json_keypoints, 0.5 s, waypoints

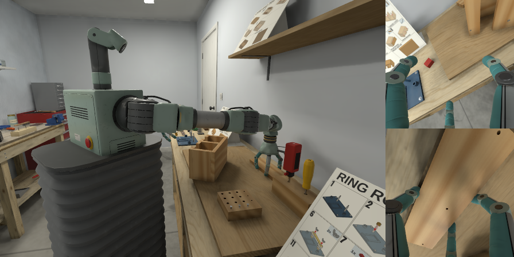R 619 -436 39, 0 1 -100, -76 65 0, 97, tips 0 -68 147, 39 30 147, -42 30 148. L 546 151 148, 52 -59 -62, -74 -67 2, 138, tips 0 77 147, 66 -38 147, -66 -39 147. Base. Camera -310 -705 462, 75 62 -22, 63 -77 -1
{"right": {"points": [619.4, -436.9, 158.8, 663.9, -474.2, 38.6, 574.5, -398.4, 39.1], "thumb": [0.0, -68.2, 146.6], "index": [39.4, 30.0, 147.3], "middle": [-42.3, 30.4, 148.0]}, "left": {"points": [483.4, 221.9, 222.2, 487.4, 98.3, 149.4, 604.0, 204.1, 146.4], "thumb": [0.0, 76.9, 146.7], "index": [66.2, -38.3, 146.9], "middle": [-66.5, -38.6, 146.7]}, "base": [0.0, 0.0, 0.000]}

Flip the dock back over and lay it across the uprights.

{"right": {"points": [588.6, -416.0, 232.8, 627.0, -448.8, 112.7, 550.4, -382.5, 112.8], "thumb": [0.0, -42.2, 145.6], "index": [32.9, 8.1, 144.0], "middle": [-37.7, 12.1, 145.5]}, "left": {"points": [483.5, 222.1, 222.3, 487.3, 98.3, 149.6, 604.0, 204.3, 146.3], "thumb": [0.0, 76.9, 146.2], "index": [66.1, -38.2, 147.0], "middle": [-66.3, -38.4, 146.8]}, "base": [-0.4, -0.4, 0.000]}
